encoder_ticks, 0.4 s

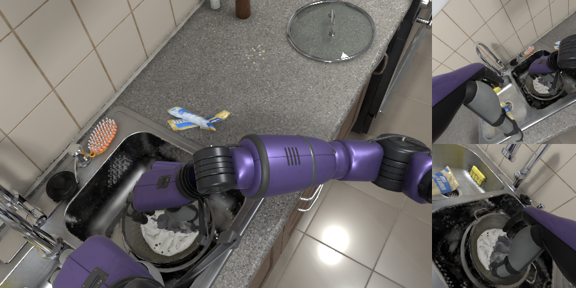R joints 58 29 -47 96 41 -79 27, 877 -198 862, 1 0 -100, 94 34 1, 113, tips 26 10 216, 36 154 217, 7 144 219, -22 144 213, -46 149 191. L joints 104 17 -75 103 65 -102 80, 729 3 1168, 0 0 -100, -100 0 0, 168, tips 26 19 216, 37 -182 218, 7 -183 219, -22 -184 213, -49 -181 180. Torso joints 413. Camera 460 16 1902, 36 -39 -85, -84 -54 -10
2705,2382,1513,3142,2517,1149,2350,113,26,10,216,36,154,217,7,144,219,-22,144,213,-46,149,191,3229,2246,1200,3224,2790,891,2955,168,26,19,216,37,-182,218,7,-183,219,-22,-184,213,-49,-181,180,413

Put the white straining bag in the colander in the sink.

2712,2385,1518,3148,2526,1135,2351,145,27,-5,216,37,160,219,7,157,219,-22,159,213,-48,166,188,3229,2246,1200,3224,2790,891,2956,168,26,19,216,37,-182,218,7,-183,219,-22,-184,213,-49,-181,180,412
